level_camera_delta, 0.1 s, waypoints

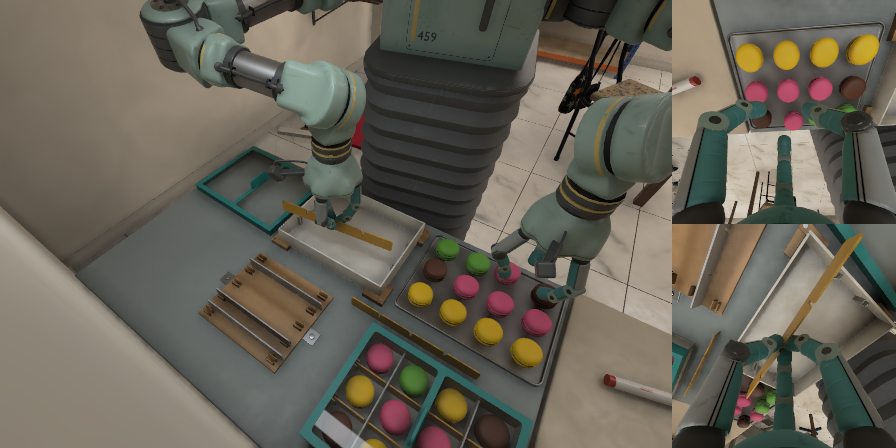R -13 463 416, 0 100 -1, 47 1 88, 0, tips 0 -9 146, 6 4 146, -6 4 146. L 279 434 277, 0 100 0, -99 0 15, 47, tips 0 32 147, 27 -16 147, -28 -16 147. Base. Camera 553, -2 75 66, 100 2 0

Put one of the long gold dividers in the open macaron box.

R541502541501504500500t500513493i486490490m515491490 L500500500500500500501t500501500i501500500m500500500 B500501500
